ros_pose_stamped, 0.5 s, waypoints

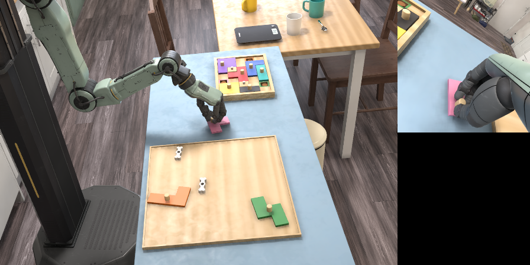R 577 8 835, 0 -1 -100, 99 -14 0, 6, tips 20 45 148, 31 71 150, 8 69 149, -13 49 74. Base. Camera 747 -1364 1848, -13 78 -61, 99 9 -9
pose: {position: {x: 0.5771, y: 0.0080, z: 0.8353}, orientation: {x: 0.755, y: 0.655, z: -0.002, w: 0.002}}
gripper: {position: 0.0062}
thumb: {thumb_x: 0.0198, thumb_y: 0.0447, thumb_z: 0.1482}
index: {index_x: 0.0311, index_y: 0.0706, index_z: 0.1500}
middle: {middle_x: 0.0084, middle_y: 0.0694, middle_z: 0.1491}
ring: {ring_x: -0.0134, ring_y: 0.0485, ring_z: 0.0743}
base: {forward: 0.0000, left: 0.0000, turn_left: 0.000}

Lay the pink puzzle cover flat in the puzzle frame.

pose: {position: {x: 0.5813, y: 0.0395, z: 0.9018}, orientation: {x: 0.698, y: 0.716, z: 0.000, w: 0.004}}
gripper: {position: 0.0000}
thumb: {thumb_x: 0.0198, thumb_y: 0.0518, thumb_z: 0.1462}
index: {index_x: 0.0301, index_y: 0.0659, index_z: 0.1484}
middle: {middle_x: 0.0082, middle_y: 0.0659, middle_z: 0.1475}
ring: {ring_x: -0.0134, ring_y: 0.0496, ring_z: 0.0699}
base: {forward: 0.0000, left: 0.0000, turn_left: -0.001}
